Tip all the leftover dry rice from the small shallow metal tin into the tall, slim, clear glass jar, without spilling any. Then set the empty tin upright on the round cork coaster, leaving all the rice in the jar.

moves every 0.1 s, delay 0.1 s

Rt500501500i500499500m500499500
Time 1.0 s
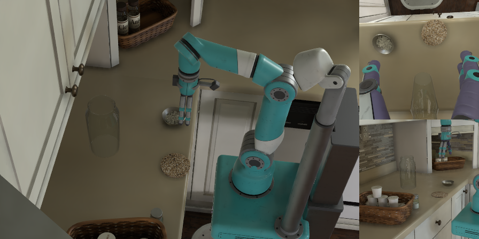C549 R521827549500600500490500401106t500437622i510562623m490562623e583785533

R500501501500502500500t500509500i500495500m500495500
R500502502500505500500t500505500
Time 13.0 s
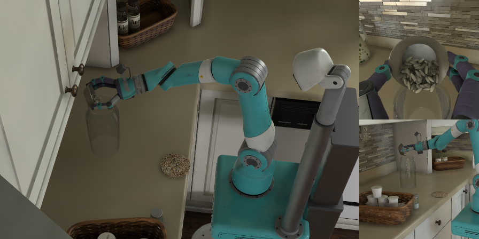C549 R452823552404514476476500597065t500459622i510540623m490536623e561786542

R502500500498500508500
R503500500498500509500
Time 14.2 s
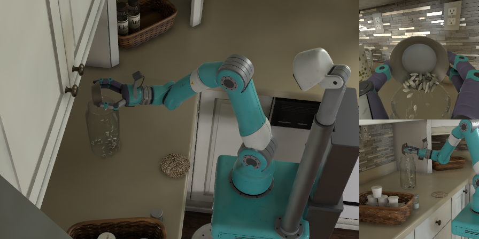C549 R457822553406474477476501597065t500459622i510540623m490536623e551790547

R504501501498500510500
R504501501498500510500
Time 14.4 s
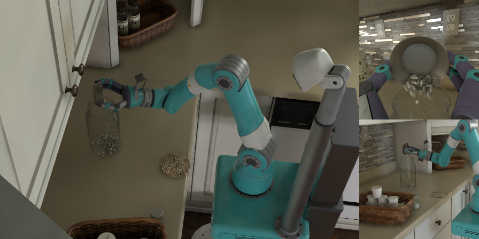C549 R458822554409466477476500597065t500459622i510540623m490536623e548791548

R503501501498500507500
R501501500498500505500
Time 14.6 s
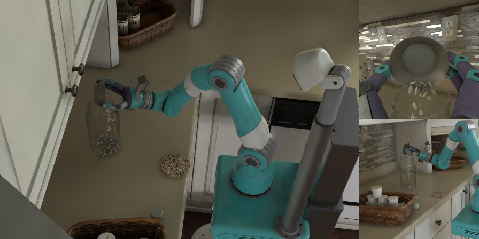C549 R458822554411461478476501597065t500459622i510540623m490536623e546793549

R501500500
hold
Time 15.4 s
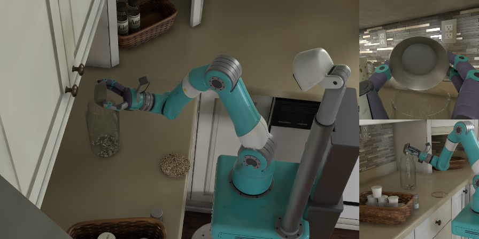C549 R459822554412459478476501597065t500459622i510540623m490536623e545793550

hold
R501499500501500499500
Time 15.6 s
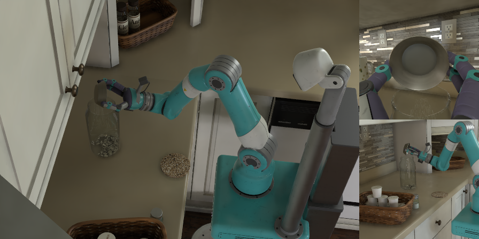C549 R459822554412459478476501597065t500459622i510540623m490536623e545793550

R503498500501500497500
R506496501501500494500
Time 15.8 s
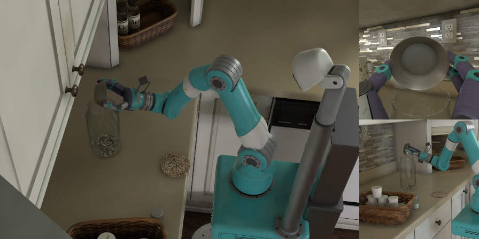C549 R459822554411461478476501597065t500459622i510540623m490536623e546792549

R509494502502500492500
R513492502503499488500
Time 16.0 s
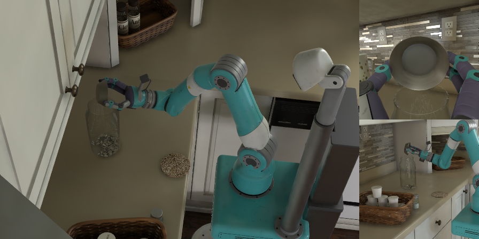C549 R461821554409466477476501597065t500459622i510540623m490536623e551790548

R517493501503499484500
R522495500504500480500
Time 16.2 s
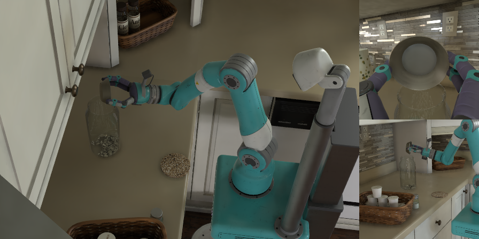C549 R464820555406477476475501597065t500459622i510540623m490536623e559787545

R526499499505500477500
R528504497506500475500
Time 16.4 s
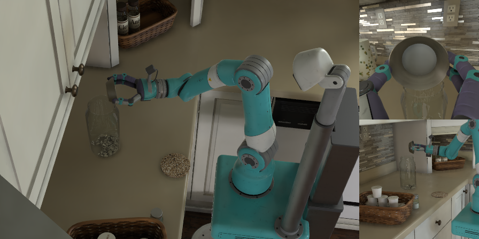C549 R470820555403495475475501597065t500459622i510540623m490536623e570785539

R529508495506500473500
R530513492505500473500
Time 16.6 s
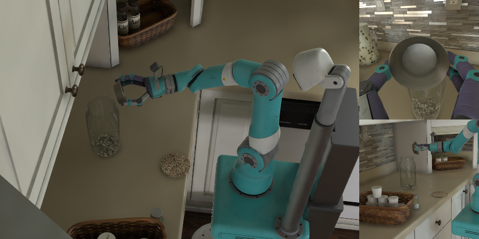C549 R476822554404515475475500597065t500459622i510540623m490536623e579784533

R531518491505500473500
R531524489506500473500
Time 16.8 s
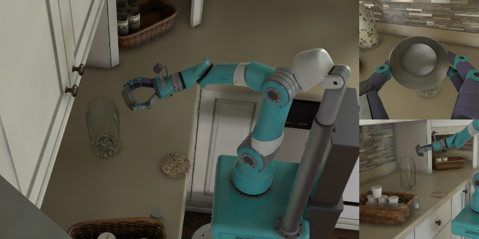C549 R484826552409534476475501597065t500459622i510540623m490536623e585785529

R530528486506500473500
R530532484505500473500
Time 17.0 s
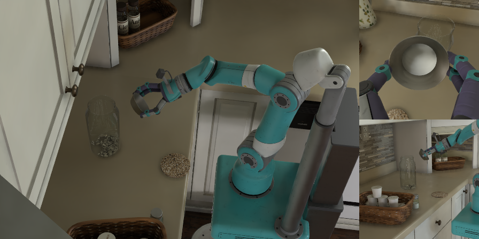C549 R491832549417552479475500597065t500459622i510540623m490536623e590786526

R530535483505500473500
R530539482506499472500
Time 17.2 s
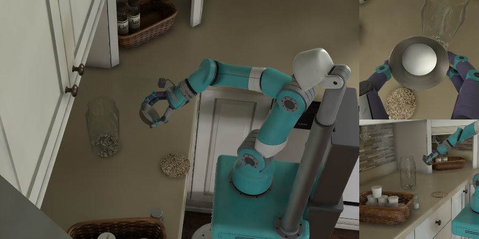C549 R496838547426565481476500597065t500459622i510540623m490536623e592786525

R529542481506499472500
R527544482506500473500
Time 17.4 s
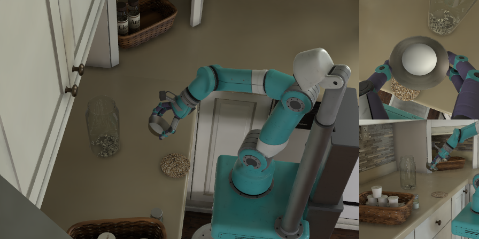C549 R504850542445582486475500597065t500459622i510540623m490536623e595787528

R524544483505500475500
R518540486505500477500
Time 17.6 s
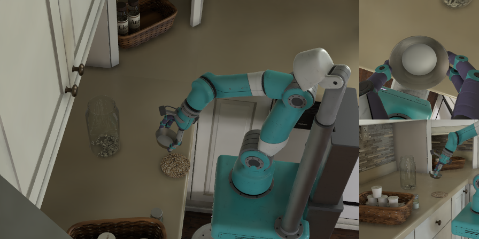C549 R510859539461591490475500597065t500459622i510540623m490536623e593786531

R513536489504500480500
R507529493503500484500
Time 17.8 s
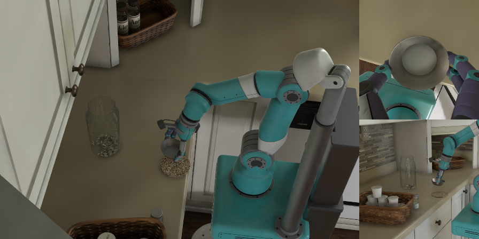C549 R513868536475597494475500597065t500459622i510540623m490536623e587785533

R504523497502500489500
R501517499501500494500
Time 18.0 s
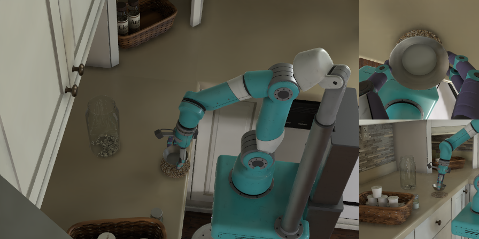C549 R515873536484599496475500597065t500459622i510540623m490536623e581784534

R500512500
R500508500
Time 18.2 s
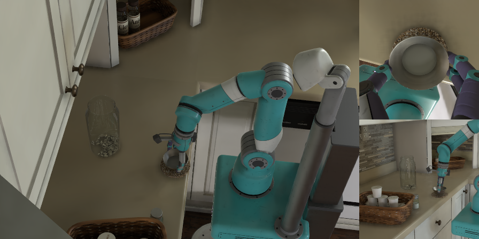C549 R515876536486599496475500597065t500459622i510540623m490536623e578784534

R500505500
R500502500
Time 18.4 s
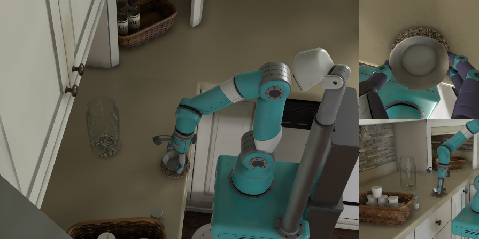C549 R515877536486599496475500597065t500459622i510540623m490536623e577784535

hold
hold
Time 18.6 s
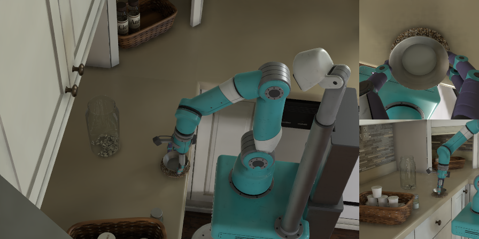C549 R515877536485599496475500597065t500459622i510540623m490536623e577784535

Rt500506500i500496500m500495500
R500500500t500501500i500500501m500500501
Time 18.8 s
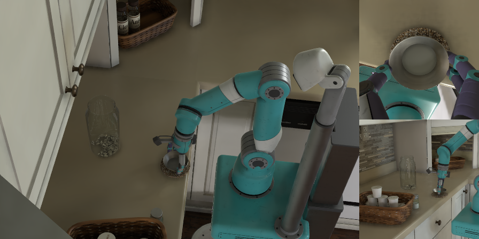C549 R515877536485599496475500597065t500459622i510540623m490537623e577784535

Rt500498500i500502500m500501500
Rt500497500i500502500m500502500
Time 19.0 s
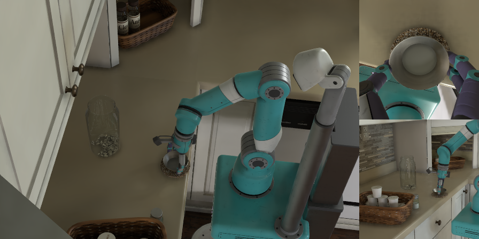C549 R515877536485599496475500597068t500458622i510542623m490538624e577784535

Rt500496500i500503500m500503500
Rt500492500i500507500m500510500
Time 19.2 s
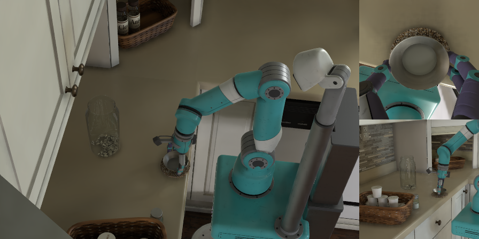C549 R515877536485599496475500597071t500456622i510543623m490539623e577784535

Rt500494500m500510500
hold
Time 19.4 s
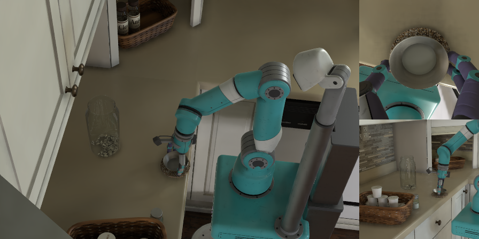C549 R515877536485599496475500597081t500451622i510547623m490546624e577784535

Rt500499500
hold
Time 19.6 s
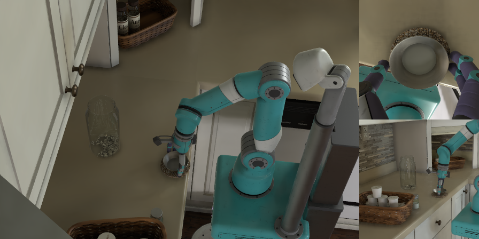C549 R515877536485599496475500597084t500450622i510548623m490548623e577784535

hold
hold
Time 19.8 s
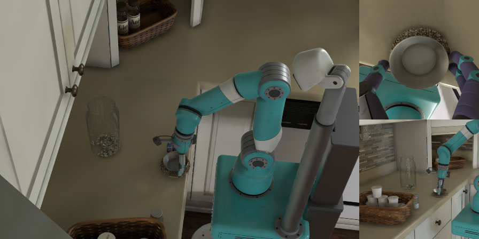C549 R515877536485599496475500597084t500450622i510549623m490549623e577784535

R500499500t500493500i500508500m500508500
R500497500t500492500
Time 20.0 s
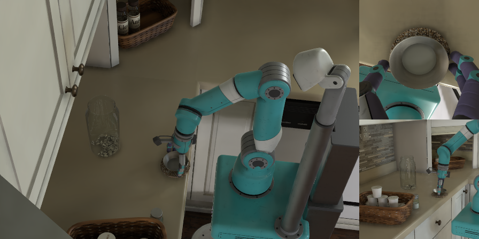C549 R515877536485599496475500597087t500449622i510550623m490550624e578784535

R501494501
R501491501
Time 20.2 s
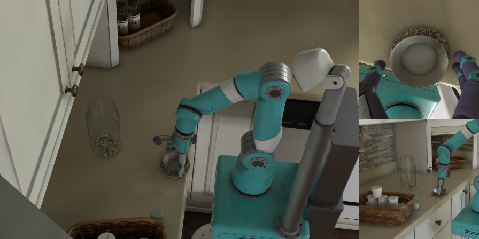C549 R515876536485599496475500597099t500443622i510556623m490556623e579784534

R501486500
R502481500
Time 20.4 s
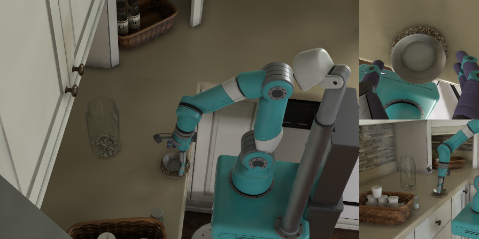C549 R515873536485599496475500597100t500442622i510556623m490557623e581784534

R503474501
R504467501
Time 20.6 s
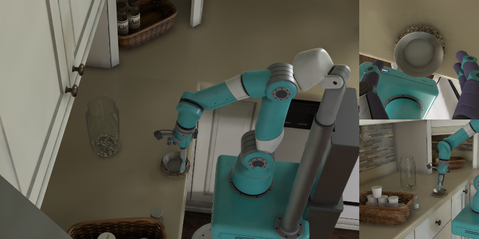C549 R516867536485599496475500597100t500442622i510556623m490557623e584785534

R505461501
R506458501
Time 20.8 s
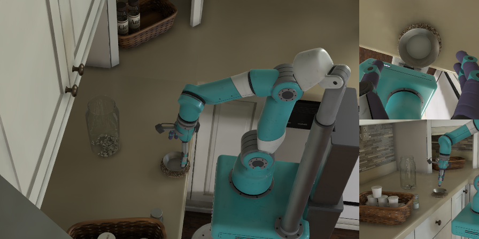C549 R517859536485599496475500597100t500442622i510556623m490557623e589785534

R506459501
R505462501
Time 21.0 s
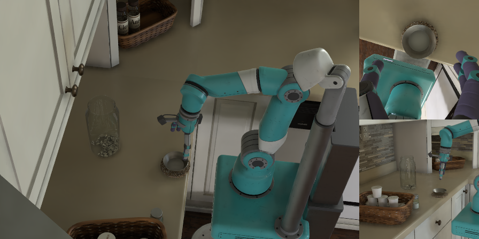C549 R518850536485599496475500597100t500442622i510556623m490557623e592786533

R504470501
R502481501
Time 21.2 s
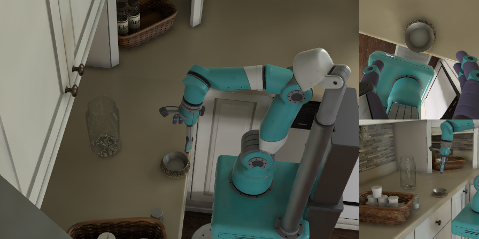C549 R519843537485599496475500597100t500442622i510556623m490557623e593786533

R501490501
hold
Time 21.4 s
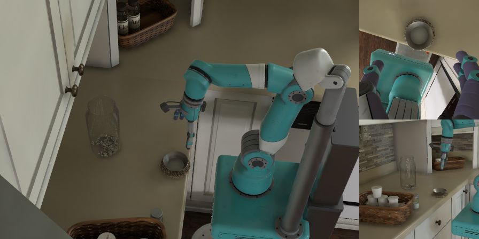C549 R519840537485599496475500597100t500442622i510556623m490557623e593786533

hold
hold
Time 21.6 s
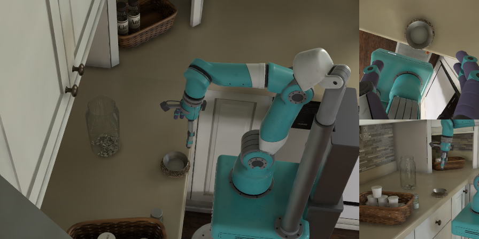C549 R519840537485599496475500597100t500442622i510556623m490557623e593786533

hold
hold
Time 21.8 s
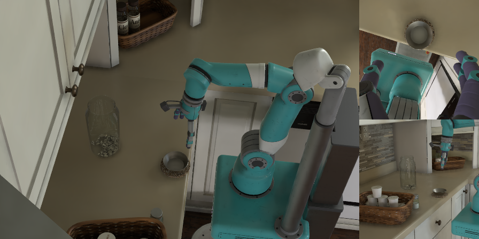C549 R519840537485599496475500597100t500442622i510556623m490557623e593786533

hold
hold
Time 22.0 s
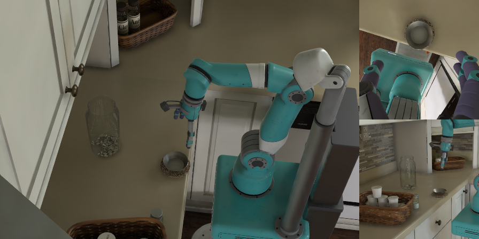C549 R519840537485599496475500597100t500442622i510556623m490557623e593786533

hold
hold
